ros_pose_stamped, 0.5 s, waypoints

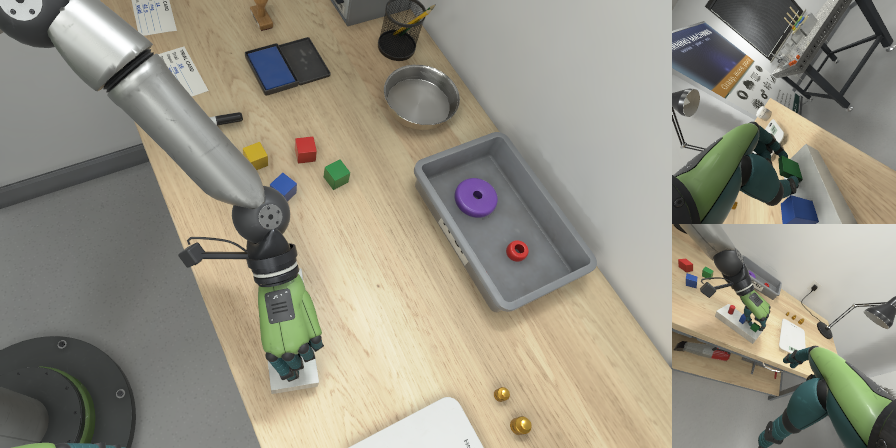R 513 0 236, 0 0 -100, 90 43 0, 96, tips 15 -12 123, 24 105 124, 6 106 125, -10 40 66, -21 39 60. L 686 207 62, 31 -14 -94, -36 90 -26, 16, tips 16 -25 124, 15 -67 125, 6 -45 63, -10 -43 56, -22 -42 51. Camera 720 47 814, -4 46 -89, 96 26 10
right_pose: {position: {x: 0.5126, y: 0.0000, z: 0.2357}, orientation: {x: -0.532, y: -0.847, z: 0.000, w: 0.000}}
right_gripper: {position: 0.0960}
right_thumb: {thumb_x: 0.0150, thumb_y: -0.0123, thumb_z: 0.1230}
right_index: {index_x: 0.0237, index_y: 0.1054, index_z: 0.1244}
right_middle: {middle_x: 0.0060, middle_y: 0.1063, middle_z: 0.1253}
right_ring: {ring_x: -0.0100, ring_y: 0.0397, ring_z: 0.0660}
right_little: {little_x: -0.0214, little_y: 0.0388, little_z: 0.0597}
left_pose: {position: {x: 0.6860, y: 0.2067, z: 0.0616}, orientation: {x: -0.204, y: 0.964, z: -0.104, w: 0.138}}
left_gripper: {position: 0.0162}
left_thumb: {thumb_x: 0.0158, thumb_y: -0.0245, thumb_z: 0.1245}
left_index: {index_x: 0.0147, index_y: -0.0669, index_z: 0.1252}
left_middle: {middle_x: 0.0062, middle_y: -0.0446, middle_z: 0.0630}
left_ring: {ring_x: -0.0098, ring_y: -0.0430, ring_z: 0.0560}
left_little: {little_x: -0.0217, little_y: -0.0418, little_z: 0.0508}

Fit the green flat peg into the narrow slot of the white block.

right_pose: {position: {x: 0.5127, y: 0.0000, z: 0.2356}, orientation: {x: -0.532, y: -0.847, z: 0.000, w: 0.000}}
right_thumb: {thumb_x: 0.0150, thumb_y: -0.0120, thumb_z: 0.1231}
right_index: {index_x: 0.0237, index_y: 0.1054, index_z: 0.1243}
right_middle: {middle_x: 0.0054, middle_y: 0.1063, middle_z: 0.1253}
right_ring: {ring_x: -0.0101, ring_y: 0.0399, ring_z: 0.0667}
right_little: {little_x: -0.0206, little_y: 0.0390, little_z: 0.0595}
left_pose: {position: {x: 0.6861, y: 0.2066, z: 0.0616}, orientation: {x: -0.205, y: 0.963, z: -0.109, w: 0.139}}
left_gripper: {position: 0.0216}
left_thumb: {thumb_x: 0.0157, thumb_y: -0.0203, thumb_z: 0.1247}
left_index: {index_x: 0.0146, index_y: -0.0708, index_z: 0.1253}
left_middle: {middle_x: 0.0062, middle_y: -0.0441, middle_z: 0.0637}
left_ring: {ring_x: -0.0099, ring_y: -0.0428, ring_z: 0.0559}
left_little: {little_x: -0.0212, little_y: -0.0414, little_z: 0.0511}
